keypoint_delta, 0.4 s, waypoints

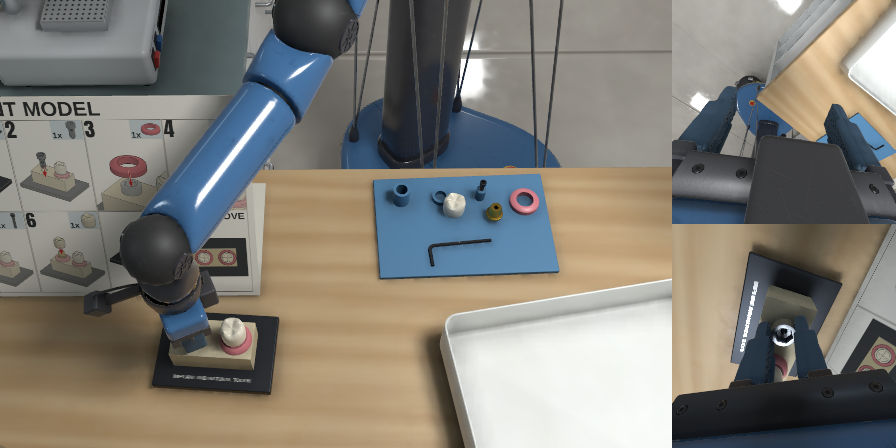R -199 965 404, -1 100 0, -41 0 91, 24. L 601 773 553, 0 100 0, -83 0 -56, 94. Base. Camera 1039, -1 86 51, 100 1 0

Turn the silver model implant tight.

R500500500464500507533501493 L499500500 B500500500
